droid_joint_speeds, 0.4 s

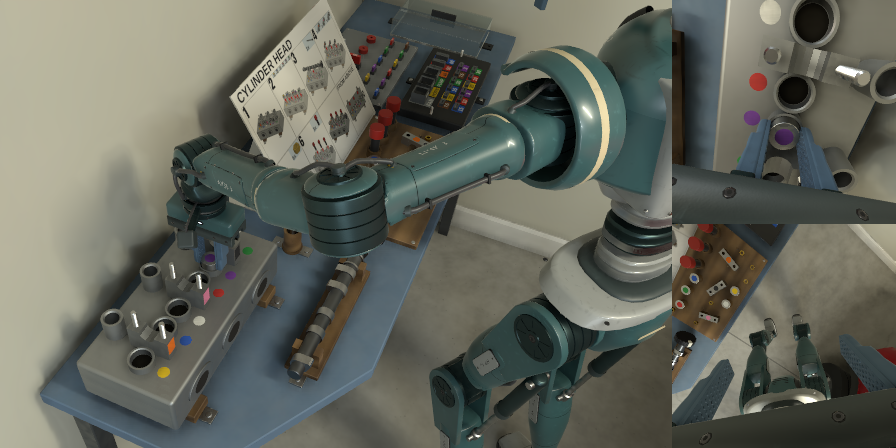R joints 121 32 -88 112 -59 97 -98, 342 -86 416, 0 0 -100, 0 -100 0, 110. L joints 82 101 -105 89 92 -67 -62, 280 612 116, 1 0 -100, 76 64 0, 28. Torso joints 476. Base. Camera -415 815 942, 59 -37 -72, -47 -88 7

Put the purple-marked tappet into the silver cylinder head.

[0.00, 0.00, 0.00, 0.00, 0.00, 0.00, 0.00, 0.00, 0.00, 0.00, 0.00, 0.00, 0.00, 0.01, 0.00, 0.62, 0.000, 0.000, 0.000, 0.000]
